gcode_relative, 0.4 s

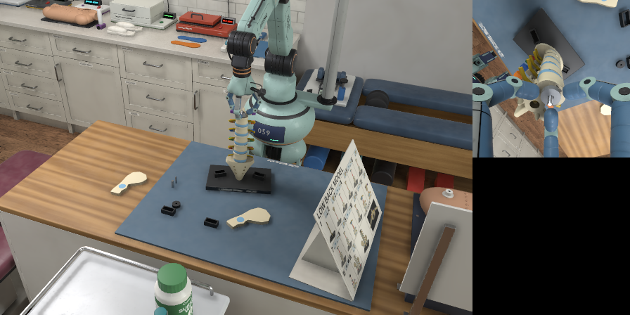R 491 7 303, -1 3 -100, 58 -81 -3, 31, tips 0 -24 133, 20 12 132, -20 12 133. Base. Camera 1756 451 1054, -77 -28 -57, -36 93 3

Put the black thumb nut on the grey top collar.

G91 G1 X40.0 Y-8.0 Z19.7 A-0.2 B-0.2 C5.7 S37.5
M100 (thumb) 0.0 -2.5 -0.2
M100 (index) 3.0 1.9 0.1
M100 (middle) -3.4 2.3 0.1
